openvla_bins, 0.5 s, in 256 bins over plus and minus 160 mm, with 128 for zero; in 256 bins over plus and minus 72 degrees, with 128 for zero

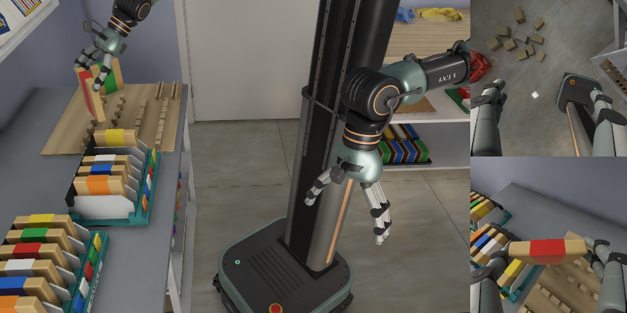R -406 -220 1005, -57 81 11, -61 -51 61, 108, tips 0 -64 146, 12 61 147, -12 61 147. L 202 109 674, -4 89 46, -72 -34 60, 126, tips 0 75 145, 12 -74 147, -12 -74 147. Base. Camera 741, 0 -76 -65

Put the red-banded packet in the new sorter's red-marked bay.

149 153 93 128 97 102 188 128 128 128 128 128 128 128 128 128 128 128 128 128 128 128 255 128 128 128 128 128 128 128 128 128 128 128 128
